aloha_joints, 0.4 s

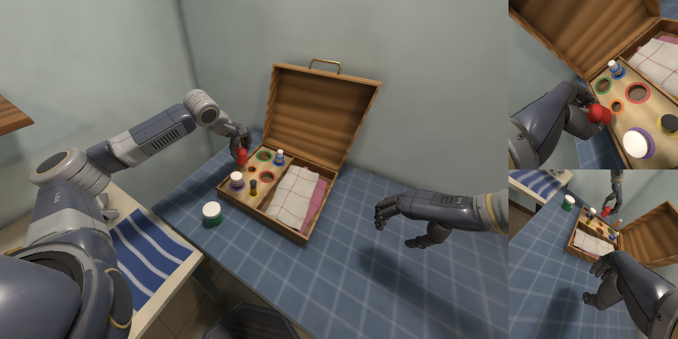R joints 91 85 -66 122 113 -79 -22, 337 -247 163, -1 0 -100, 57 82 0, 41, tips 15 19 124, 21 75 125, 4 75 125, -13 75 122, -27 78 109. L joints 44 84 -76 88 73 -68 18, 578 158 116, -1 1 -100, -90 43 1, 33, tips 15 -21 124, 21 -70 125, 4 -69 125, -12 -64 121, -28 -90 109. Torso joints 470. Base. Head 11 46. Camera 112 15 532, 68 14 -72, 20 -98 0
[0.769, 1.469, -1.334, 1.540, 1.267, -1.195, 0.314, 0.35, 0.015, -0.021, 0.124, 0.021, -0.070, 0.125, 0.004, -0.069, 0.125, -0.012, -0.064, 0.121, -0.028, -0.090, 0.109, 1.594, 1.488, -1.151, 2.122, 1.978, -1.376, -0.389, 0.43, 0.015, 0.019, 0.124, 0.021, 0.075, 0.125, 0.004, 0.075, 0.125, -0.013, 0.075, 0.122, -0.027, 0.078, 0.109, 0.470, 0.000, 0.000, 0.000, 0.199, 0.800]

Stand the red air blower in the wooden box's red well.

[0.616, 1.497, -1.376, 1.571, 1.154, -1.221, 0.585, 0.19, 0.016, -0.031, 0.122, 0.021, -0.063, 0.124, 0.004, -0.066, 0.124, -0.013, -0.064, 0.121, -0.027, -0.090, 0.109, 1.595, 1.487, -1.153, 2.123, 1.977, -1.376, -0.390, 0.43, 0.015, 0.019, 0.124, 0.021, 0.075, 0.125, 0.004, 0.075, 0.125, -0.013, 0.075, 0.122, -0.027, 0.078, 0.109, 0.470, 0.000, 0.000, 0.001, 0.199, 0.800]
